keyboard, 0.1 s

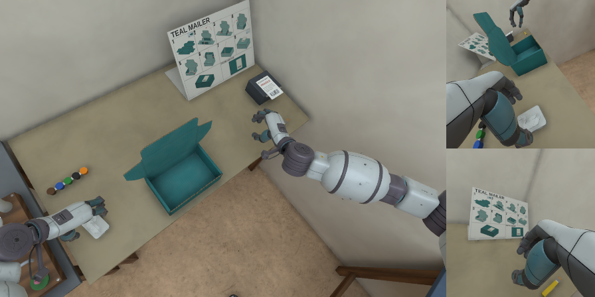R 266 812 469, -30 88 37, 6 -36 93, 38, tips 21 29 153, 30 87 154, 6 87 154. L -292 876 103, 1 100 0, -63 1 -77, 76, tips 21 -10 153, 30 -107 155, 6 -107 154. Base. Camera 950, 15 90 41, 99 -16 0

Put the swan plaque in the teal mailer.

-
